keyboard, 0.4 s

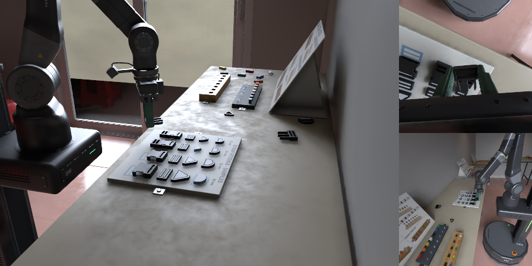R -145 391 960, 0 100 1, -25 -1 97, 39. Base. Camera 457, 0 41 91, 100 0 0

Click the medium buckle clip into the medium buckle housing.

> a25 f18 s86 e24 x11
